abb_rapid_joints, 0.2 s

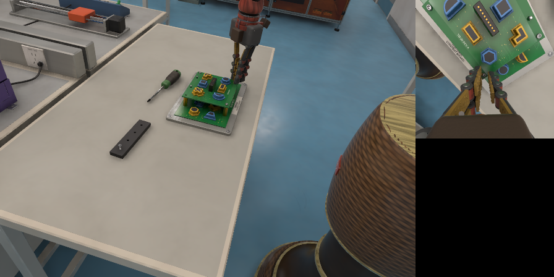R joints 19 26 34 86 0 34 -86, 579 -190 72, 0 0 -100, 91 -40 0, 13. Torso joints 261. Camera 335 660 531, 27 -71 -65, -90 -43 11
MoveAbsJ [19.2,25.6,34.1,86.1,0.3,34.2,-85.6], vmax, fine, tool0;
g_MoveTo 13.1;
Set_torso [260.9];

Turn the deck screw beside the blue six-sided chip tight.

MoveAbsJ [19.2,24.5,34.7,87.4,0.4,33.1,-85.6], vmax, fine, tool0;
g_MoveTo 12.8;
